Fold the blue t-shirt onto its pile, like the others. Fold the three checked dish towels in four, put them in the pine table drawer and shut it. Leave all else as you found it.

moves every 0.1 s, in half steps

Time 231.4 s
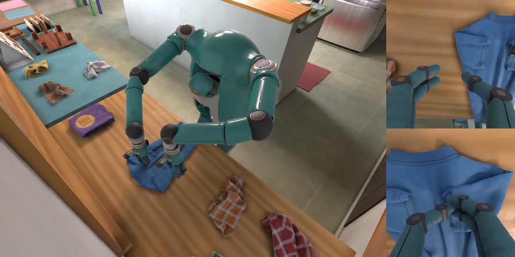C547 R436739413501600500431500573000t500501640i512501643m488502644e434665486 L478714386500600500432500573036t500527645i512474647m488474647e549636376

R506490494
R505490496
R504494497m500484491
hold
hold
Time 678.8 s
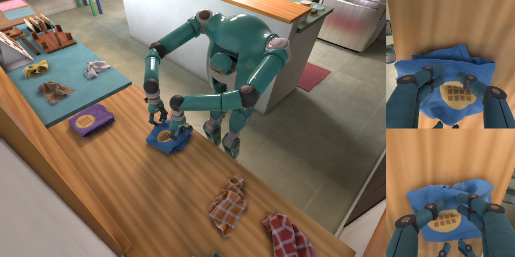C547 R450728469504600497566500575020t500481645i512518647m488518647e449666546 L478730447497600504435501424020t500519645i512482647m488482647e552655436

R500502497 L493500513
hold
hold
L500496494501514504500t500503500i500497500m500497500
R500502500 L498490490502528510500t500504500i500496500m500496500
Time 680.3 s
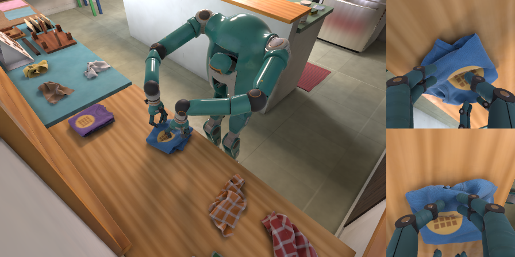C547 R450730469503600496566500575020t500481645i512518647m488518647e450667545 L477727443481597516403485480048t500533645i512468647m488468647e561657431

R500504500 L503500494503534511500t500506500i500494500m500494500
R500506500 L503500494503532511500t500504500i500496500m500496500
R500506500 L503502497500530511500t500505500i500495500m500495500
R500506500 L503504497499526513500
R500506500 L504506499500524514500t500504500i500495500m500495500
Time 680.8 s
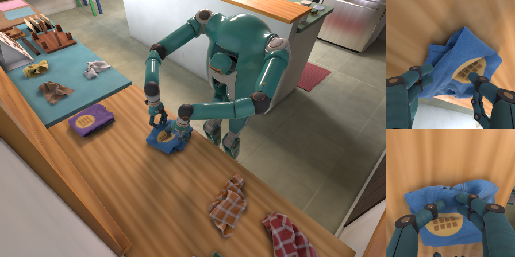C547 R450731469503600496566500575020t500481645i512518647m488518647e450668545 L478727443477595523403475506060t500540645i512462647m488462647e565660430

R500508500 L506510500500526514500t500504500
R500510500 L506512500500526514500t500504500i500496500m500496500
R500510500 L506514500500524514500t500504500i500496500m500496500
R500510500 L504514501499524513500t500504500i500496500m500496500
R500510500 L504516501499524513500t500504500i500496500m500496500
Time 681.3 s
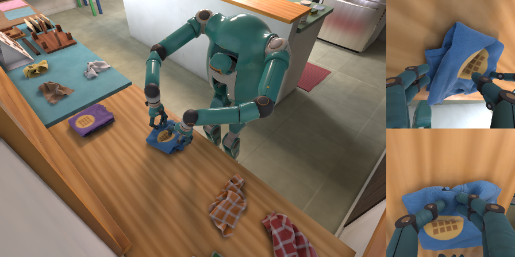C547 R450733469503600496566500575020t500481645i512518647m488518647e451669545 L479730443471591530413462531073t500546645i512456647m488456647e569664429

R500512500 L503516500500524514500t500503500i500496500m500496500
R500510500 L501516499499524513500t500502500
R500510500 L500516500500516508500
R500510500 L500516500
R500512500 L500518500
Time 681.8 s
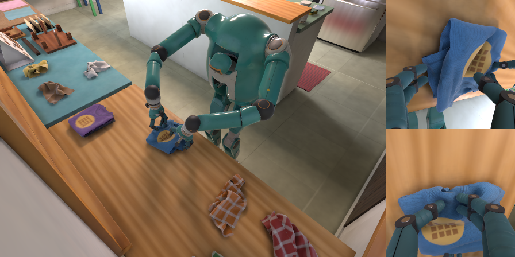C547 R450736469503600496566500575020t500481645i512518647m488518647e451670545 L480735443468588535423455544079t500549645i512452647m488452647e571668429

R500512500 L500516500
R500508500 L500510500
L500504500
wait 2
Rt500499500
L500502500
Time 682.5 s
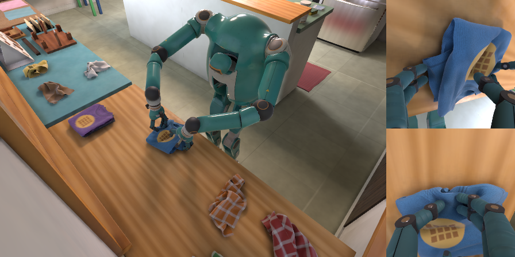C547 R450738469503600496566501575020t500481645i512518647m488518647e452671545 L480737443468588535422455544079t500549645i512452647m488452647e570669430

hold
L500502500
L499502501
hold
Rt500500501 L499502501
hold
L497502503
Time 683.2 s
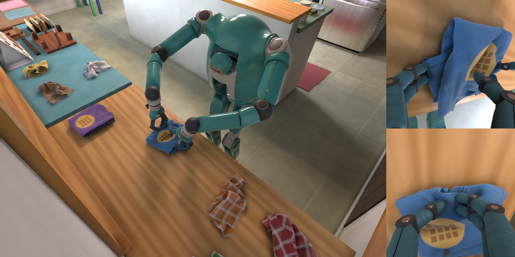C547 R450738469503600496566501575020t500481646i512518647m488518647e452671545 L479737443468588534422455544079t500549645i512452647m488452647e570670430

L493502507i500500499
L492500509
L492498511
Rt500499500 L492498509
L490498510
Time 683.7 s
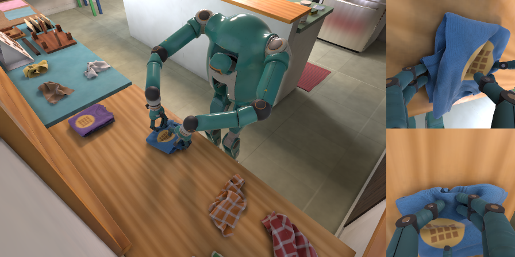C547 R450738469503600496566501575020t500481646i512518647m488518647e451671545 L477737445468588535422455544079t500549645i512452646m488452647e568670431

L490500510i500500501
Rt500500499 L492502511
L492502511
L490502513
L489502511
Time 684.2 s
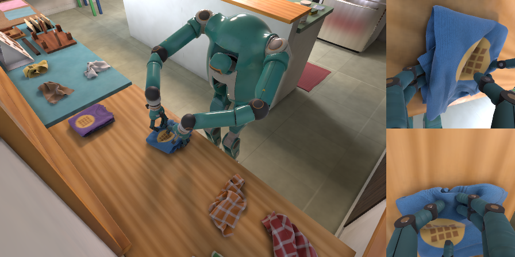C547 R450738469503600496566501575020t500481645i512518647m488518647e452671545 L475737449468588534422455544079t500549645i512452647m488452647e566670432

L490500510
L493500507
Rt500499501
hold
hold
L516500501
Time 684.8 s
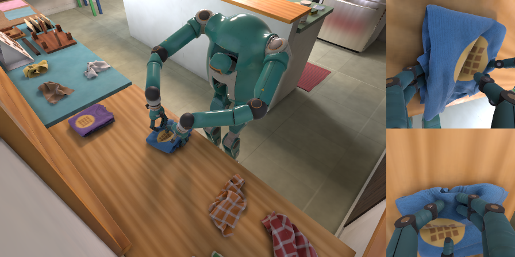C547 R450738469503600496566500575021t500480646i512518647m488518647e452671545 L474737450468588534422455544080t500549645i512452647m488452647e565670433

L530498501
L531496497499498501500
L524494498500496500500t500497500i500504500m500504500
L517492497500488494500t500496500i500503500m500503500
Rt500501500 L513486496500480486500t500487500i500509500m500509500
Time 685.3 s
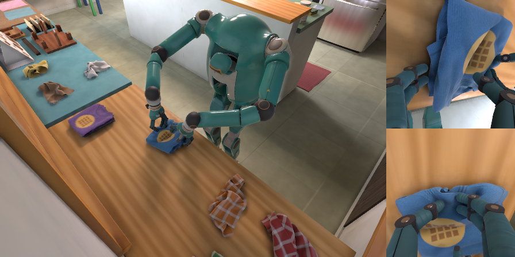C547 R450738469503600496566501575021t500480646i512518647m488518647e451671545 L480736449468589532420456541075t500547645i512454647m488454647e572669429

L511478494500476483500t500497500i500504500m500505500
L510476496500474483500t500496500i500505500m500505500
L508476494498474484500i500501500m500501500
Rt500499500 L507474496498474484500t500491499i500506499m500506499
L504480499500474483500t500497500i500503500m500503500
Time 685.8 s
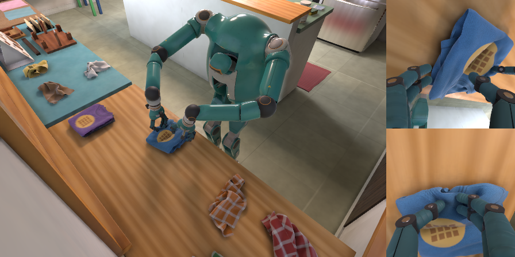C547 R450738469503600496566501575020t500481646i512518647m488518647e452671545 L483730448474593525407469520060t500538645i512461647m488461647e571662428

L501488499500474483500t500495500i500505500m500505500
L499494501500472486500t500496500i500505500m500505500
L496498501497472489500i500505500m500505500
L494502503497472489500t500495500i500505500m500505500
L490502504497470489500t500496500i500505500m500505500
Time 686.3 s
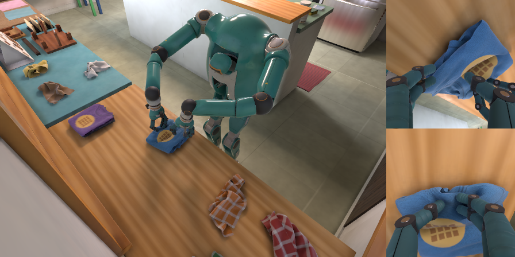C547 R450738469503600496566500575020t500481645i512518647m488518647e452671545 L483728448481597518402482495047t500532645i512468647m488468647e566659429

L489504506497470489500t500496500i500505500m500505500
L489504506497470489500t500496500i500505500m500505500
L487506504498470490500t500496500i500505500m500505500
L487508504498470490500t500496500i500505500m500505500
L489508506497470489500t500496500i500505500m500505500
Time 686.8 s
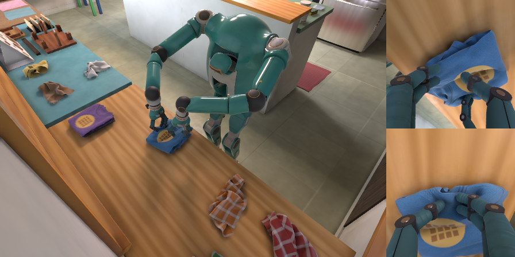C547 R450738469503600496566501575020t500481645i512518647m488518647e452671545 L480730449487599511406491467033t500525645i512475647m488475647e559658432

L489506506496470490500t500496500i500505500m500505500
L490508504496470490500t500496500i500505500m500505500
L494510503497472489500t500498500i500502500m500502500
L496512501497476492500t500489496i500509497m500509497
L497514503499482496500t500497499i500503499m500503499
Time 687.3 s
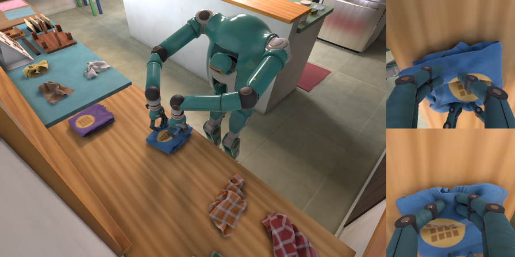C547 R450738469503600496566501575020t500481645i512518647m488518647e452671545 L478732450494600505418498443020t500519644i512482646m488482646e553658436

L499520501499484499500t500489496i500510497m500509497
L499524501499484499500t500501501i500500501m500500501
L499526501499486496500t500494499i500505499m500505499
L500526500499486496500t500507503i500494502m500495502
L500518500
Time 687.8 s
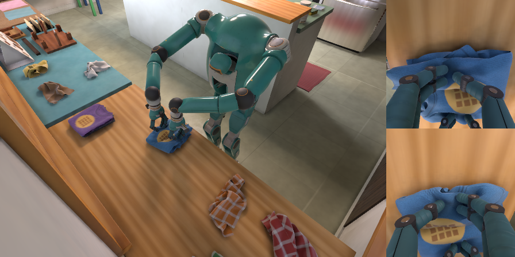C547 R450738469503600496566501575020t500481645i512518647m488518647e452671545 L477738450497600503427500432008t500512643i512487645m488487645e551661439

hold
Lt500504501
Lt500503501
Li500498501
hold
Lt500502501i500498501
Li500498501
Lt500502501
R500502500
L500502500
Li500499500
R500502500t500501500 L500504500
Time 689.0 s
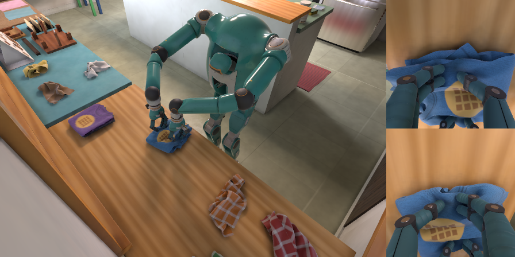C547 R450738469503600496566501575020t500481645i512518647m488518647e452671545 L477739450497600503427500431020t500519646i512482647m488483646e550662439

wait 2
R500502500 L500502500
Rt500499500 Lt500501500i500499500
hold
R501502501 L500502500
R509502506 L504502504
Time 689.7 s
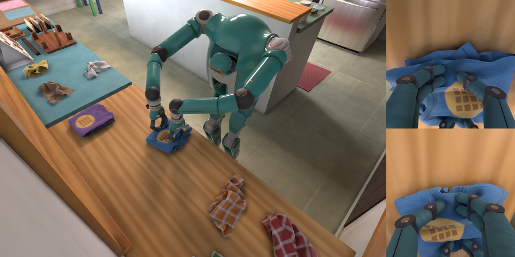C547 R450738469503600496566501575020t500481645i512518647m488518647e452671545 L478740451497600503427500432020t500519646i512482646m488483646e550662439

R513502510 L509502508
R516500512t500500501 L511502511
R516500512 L510502513
R516502512 L510502513
R516502512 L511502511
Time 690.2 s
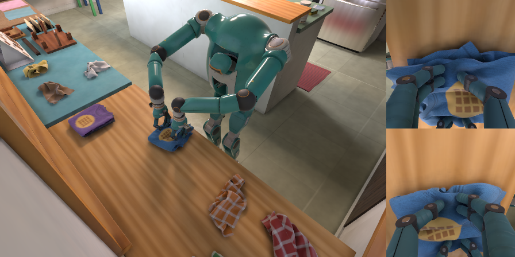C547 R454739472503600496566501575021t500480646i512518647m488518647e450672548 L480740454496600503427500432020t500520646i512482646m488483646e552662438

R516500512 L511502511
R516500512t500501499 L511502511
R516502512 L511502511t500499500m500499501
R514502514 L511502511
R514500514 L511502511
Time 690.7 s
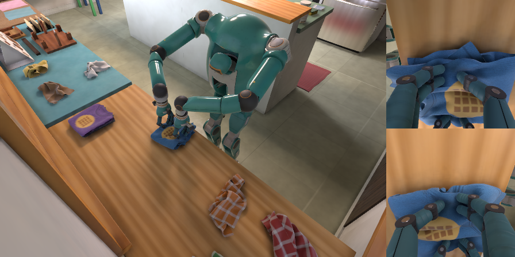C547 R459739476503600496566501575020t500481645i512518647m488518647e449673551 L483740457496600503427500432020t500519646i512482646m488482647e554662436

R516500512 L511502511m500499500
R516502512 L510502510
R516502512 L511502511
R516502512 L511502511i500498501
R517500514 L511502511m500498500
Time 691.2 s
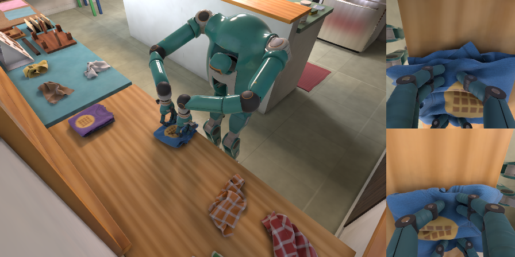C547 R463739479503600496566501575020t500481645i512518647m488518647e448674554 L486740459496600503427499432020t500519646i512482647m488482647e556662435

R517502514 L510502510
R516502512 L510502513
R516502512 L510502513i500499501
R516502512 L511502511
R516502512 L510502510
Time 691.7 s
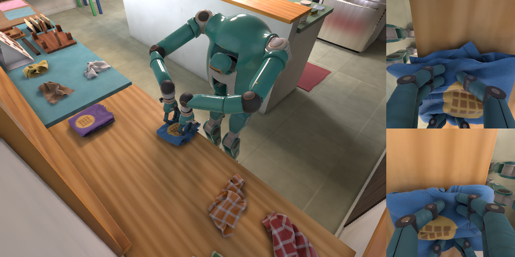C547 R467739483503600496566501575020t500481645i512518647m488518647e447675557 L489740462496600503427500431020t500519646i512482647m488481646e557662434

R516500512 L510502510m500499501
R514502514 L511502511
R513502513 L510502510m500500501
L507502507i500498500
R504500501t500499500 Lt500501500
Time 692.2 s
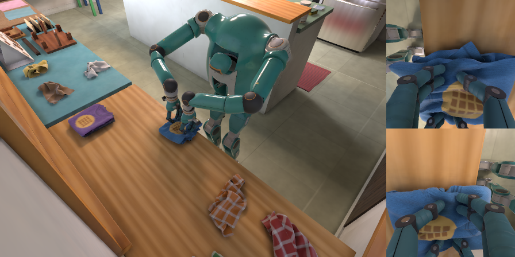C547 R470739486503600496566501575020t500481645i512518647m488518647e446676558 L491740465496600503427499432019t500519646i512483647m488482647e559662433

L500502500
Lm500499500
Li500497501
Rt500501500
Lm500499500
hold
hold
R500502500
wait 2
R500504500t500501500 L500504500
R501504501 L501504501m500499500
R504502507 L507502504
R506502511 L510502504
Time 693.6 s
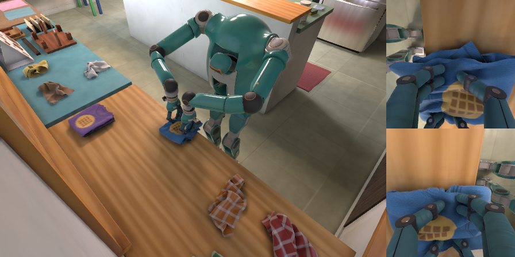C547 R471740486503600496566501575020t500481645i512518647m488518647e446676559 L492740465496600503427499432020t500519645i512482647m488482646e559662433

R507502513 L510504504t500499500
R506504511 L510504504
R506504511 L511504505
R506502511 L511504505
R506502511 L513504504t500500501
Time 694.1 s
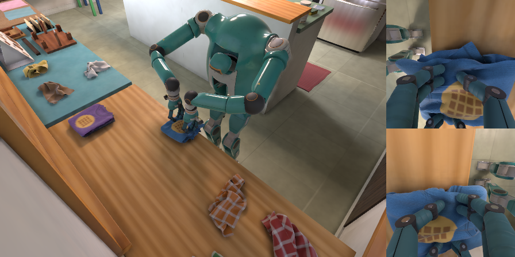C547 R473740489503600496566501575020t500481645i512518647m488518647e446677561 L495740466496600503427499432019t500519645i512482647m488482646e560662432

R506502508m500501500 L510504504
Lt500501500
hold
hold
hold
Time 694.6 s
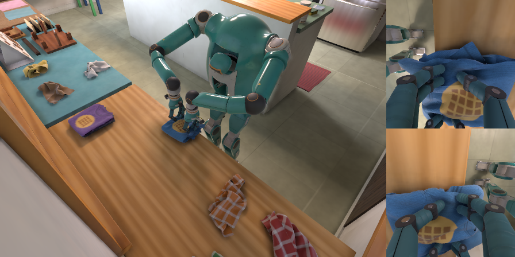C547 R474740490503600496566501575020t500481645i512518647m488518646e446677562 L496740467496600503427499432020t500519645i512482647m488482646e561662432

hold
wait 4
R497464503494502500500t500497500i500502500m500503500 L506470497501502504500t500503501i500494501m500497501
R496432507489502500500t500495500i500504500m500506500 L510440496502508510500t500506501i500492501m500494501
R494440509486492503500t500495500m500504500 L510444493497516514500t500505500i500494500m500495500
R497472511486480506500t500496500i500504500m500503500 L513472496495524514500i500498500
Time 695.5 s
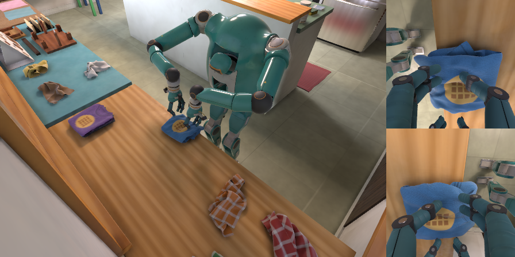C547 R473729492502599488563508577029t500476646i512521647m488522647e443673566 L498731466489599503422493438031t500524646i512475647m488477647e566657429

R497488514486474509500i500503500m500502500 L514488497493526516500t500502499i500500499
R497490514486474509500t500497500i500504500m500503500 L515490496490526516500t500503500i500499500m500497500
R499490516486474509500 L517490497490528516500
R499492518485474510500t500497500i500504500m500504500 L518492498492528514500t500503500i500497500m500496500
R500494523485476510500 L521494498492526514500
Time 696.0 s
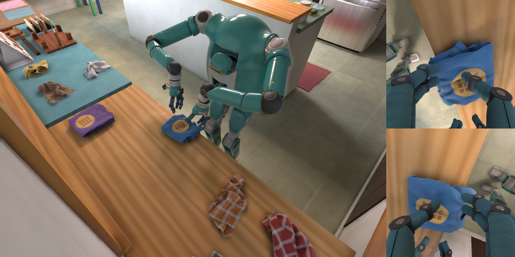C547 R473727496498597474541524588037t500472646i512526647m488526647e440671575 L502728465475597499411476461037t500528646i512474647m488473647e575655425

R500496523486476509500t500497500i500504500m500504500 L523496500492526514500t500503500i500496500m500497500
R502496521486474509500 L523498500492526514500
R502498524486474509500t500496500i500503500m500503500 L523498500492526514500t500504500i500496500m500497500
R500498525486474509500 L525498500493528516500t500503500m500497500
R502500524485474507500t500496500i500503500m500503500 L527500501493528516500t500503500i500497500m500496500e547490492
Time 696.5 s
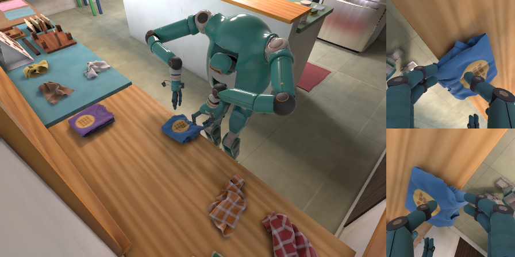C547 R473726502498592461516539591046t500468646i512530647m488531647e438669588 L508727465461592500409461487045t500532645i512469647m488469647e586654422

R503500525483476509500i500503500 L524500501490526516500t500503500
R502500527483476509500t500497500i500504500m500504500 L524500501490526516500t500504500i500496500m500496500
R502504527480484506500t500496500i500504500m500504500 L527504501496518521500t500504500i500496500m500496500
R503508528476492502500i500504500m500504500 L530506501500510525500t500503500i500496500
R506512531473494499500t500495500i500505500m500505500 L533510504502506527500t500505500i500495500m500495500
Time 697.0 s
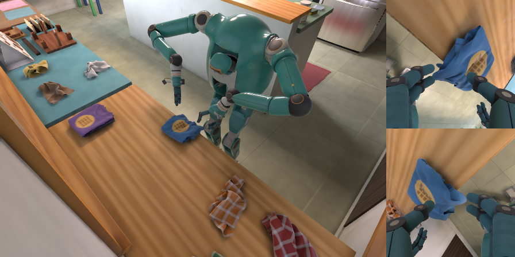C547 R474727509500583444500556583055t500463646i512536647m488536647e440668605 L515728466444583503417444504055t500537645i512464647m488465647e602655421

R508516532470494499500 L533514507503504528500t500504500
R508520532470496499500t500494500i500506500m500506500 L534518508503504528500t500506500i500494500m500494500
R509522534473496499500t500497500i500504500m500504500 L535520509505506527500t500503500i500496500m500496500e598554534
R509520531477496500500t500494500i500506500m500507500e539514569 L531518511505506524500t500506500i500494500m500494500e603572549
R507518527480496500500i500505500m500505500e539520557 L527516507500504520500i500495500m500495500e596574557
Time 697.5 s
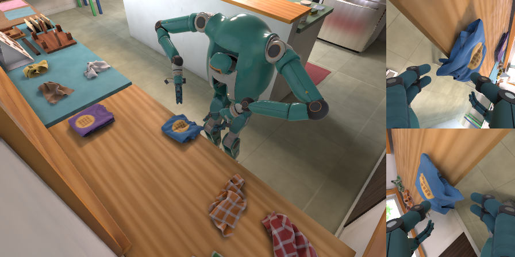C547 R476731517504567426497574567070t500456646i512543647m488543647e448670626 L523732468427567509433426506070t500544645i512457647m488457647e626667429

R505518524482496499500e539522552 L524514504500502517500e583564558
R503512517489498500500 L516512501502500513500e556540543
R500504506 L507504498e524516521
L501502499
hold
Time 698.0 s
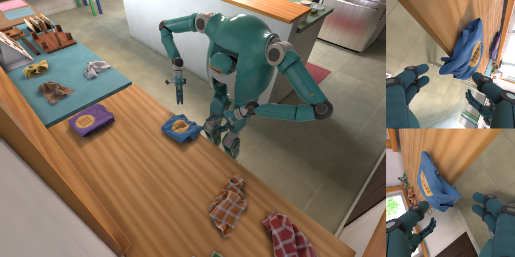C547 R477733520505562422496578562074t500454646i512545647m488545647e454673633 L526734468422562509438422507074t500546645i512455647m488455647e638677437

R500498500
hold
hold
R500500500
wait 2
R500514497490496504500t500498500i500502500m500502500e526530517 L497512500494506509500t500502500i500498500m500498500e514524520
R501528493482492510500t500496500i500504500m500504500e547556526 L494524500489510517500t500504500i500496500m500496500e527546541
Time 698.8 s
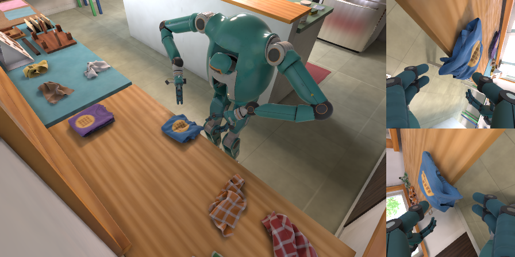C547 R477734519505560420494580560075t500453646i512546647m488546647e456675635 L526734468421560510440420509075t500547645i512454647m488454647e639678439

R501532490480490512500e550560520 L493528499488510521500e526552545
R501530487479490513500t500496500i500504500m500504500e544552512 L490526499488510521500t500504500i500496500m500496500e519546541
R500530483479490513500t500497500m500503500e535548504 L486528500488512521500t500503500e509542534
R500526480479490513500t500497500i500503500m500503500e527542495 L483524500488512521500t500503500i500497500m500497500e499536527
R501528479480490512500t500497500i500503500m500503500e520536488 L480524500489512520500t500503500i500497500m500497500e492532520
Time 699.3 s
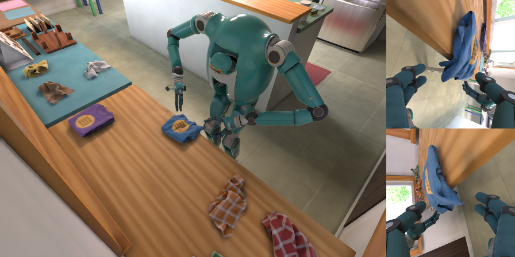C547 R478742515508544411479588542085t500448646i512551647m488551647e466689637 L522742468412545513459412524085t500552646i512449647m488449647e643690449

R502524477480490512500 L479522502490510521500
R501524470480492512500 L475522503489508523500
R501524467478492512500 L470524505490508524500
R504520465476494510500 L466520506492506526500
R505514463477496509500e509536465 L466514509492506523500
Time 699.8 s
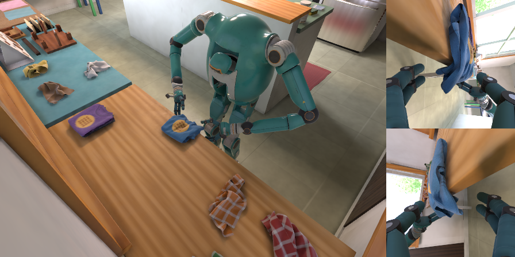C547 R478748507512526404466592521089t500446646i512553647m488553647e471700630 L515747469405526517481408535089t500554646i512447647m488447647e637700454

R512508467486496506500e502526469 L469508515495504514500e470524508
R517502471e504518476 L472502517e475518503
R519498471e505516480 L473498522e482516507
R522500474e507516482 L475500523e482518510
R522500474e510518481 L475500523e482518513
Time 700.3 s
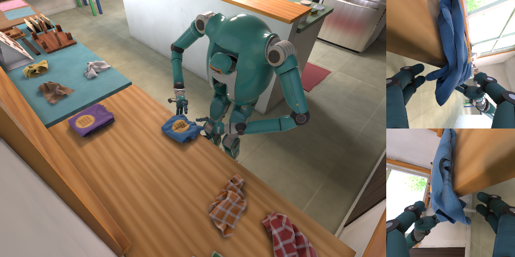C547 R483749499513521403464592515089t500446646i512553647m488553647e472705623 L507748474404520518488408538089t500554646i512447647m488447647e630706456

R521500476e512518481 L476500524e483518514
R512500484e508512489 L485500516e490512510
R504500496e503504497 Le497504503
hold
R500500500
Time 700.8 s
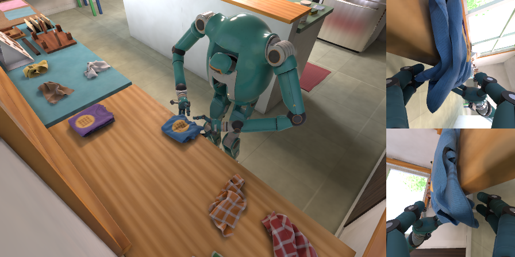C547 R486749495513521403464592515089t500446646i512553647m488553647e474708621 L503748478404521518487408537089t500554646i512447647m488447647e628709458

hold
hold
hold
R500500497
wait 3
R499496499 L497498497500498500500
R497490497t500501500i500499500m500499500 L491496494t500499500i500501500m500501500
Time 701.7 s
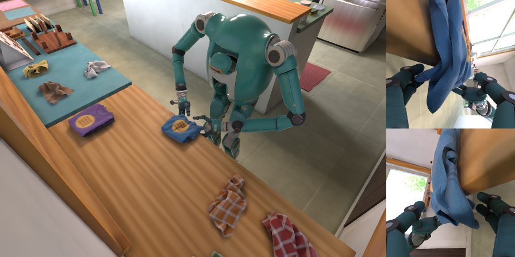C547 R486749495513521403464592515089t500446646i512553647m488553647e474708620 L503748477404521518487408538089t500554646i512447647m488447647e628709458

R496488496500502500500 L491494494
R497490497t500502500i500501500m500501500 L494494497t500499500
R503494503t500506500i500498500m500497500 L501496501t500495500i500502500m500502500
R504498507t500502500m500498500e497496506 L506498506t500498500
R510500510t500507500i500494500m500494500e500496508 L511498508t500492500i500506500m500506500e510498501
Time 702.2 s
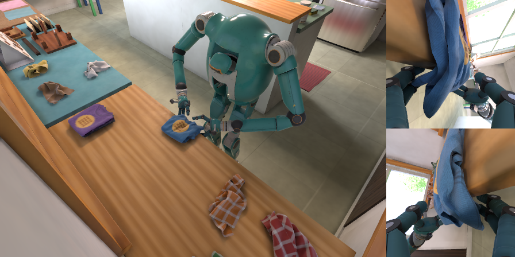C547 R486747495512521403464592515084t500450646i512551647m488551647e474708621 L503746477404521518487408537084t500550646i512449647m488449647e628709458

R511498511t500499500i500498500m500498500 L513498510t500499500i500502500m500502500e513498504
R510498510t500505500i500495500m500494500 L510498510t500494500i500505500m500506500e511498505
R507498510t500499500i500498500m500498500 L509498508t500501500i500502500m500502500e509500506
R503496506t500503500i500496500m500496500 L506496503501498499500t500497500i500504500m500504500e509500506
R500496503500502497500t500513499i500489499m500489499 L504496499504498499500t500488499i500511499m500511499e506500506
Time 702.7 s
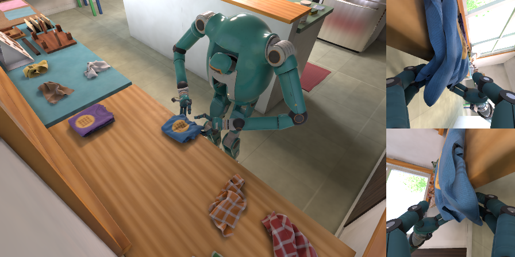C547 R488746498512521403464592515076t500453646i512546647m488546647e475707624 L505746479404521517486408537075t500546646i512454647m488454647e631709460

R497492500500502494500t500499500i500499500m500499500 L500492497504498499500t500501500i500501500m500501500e504500504
R496492501500502494500t500509499i500491499m500491499 L500492497504498499500t500490499i500509499m500510499
R496492501501502496500t500499500i500499500m500501500 L501492496506498500500t500501500i500499500m500499500
R496492501501504496500t500503500i500497500m500498500 L501492496506496500500t500498500i500503500m500502500
R497494500500504494500 L500494497506496497500
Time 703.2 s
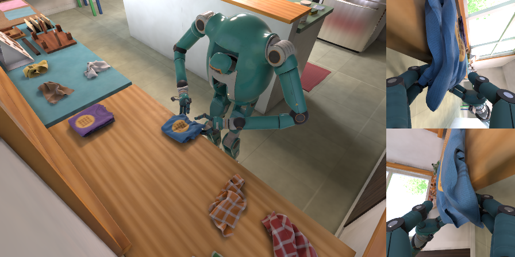C547 R487744498511521403468593516061t500461645i512539646m488539646e477707625 L505744478404521516485407533060t500539645i512461646m488462646e632709461

R497494500501502493500t500503500i500497500m500497500 L500496497506498497500t500497500i500504500m500503500
R497496500504502493500t500508499i500494500m500494500 L499496496507498498500t500492499i500505499m500506499
R494496500504504493500t500503500i500497500m500497500 L499496496508496497500t500497500i500503500m500503500
R496496501503504491500t500505500i500496500m500496500 L500496497507496496500t500495500i500504500m500504500
R497496500503502491500t500513497i500489498m500489498 L500496497507498496500t500487498i500511499m500510499
